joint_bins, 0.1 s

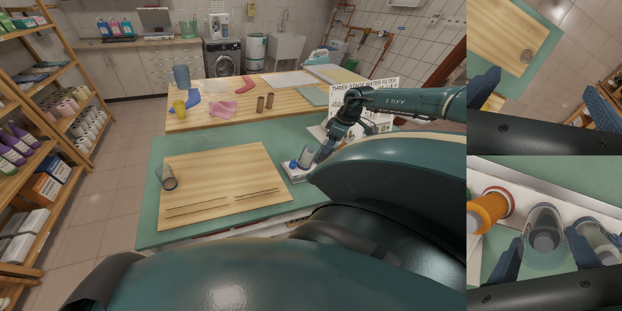R joints 59 104 -81 89 -81 69 152, 266 -633 129, 0 0 -100, -19 98 0, 57. L joints 149 3 -119 57 151 -107 47, 416 29 569, 0 0 -100, 0 100 0, 110. Torso joints 495. Base. Head -34 46. Camera 96 -45 564, 57 -39 -72, -57 -82 0

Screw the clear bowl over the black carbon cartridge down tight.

128 128 128 128 128 128 128 169 128 128 128 128 128 128 128 255 128 128 128 128 128 128
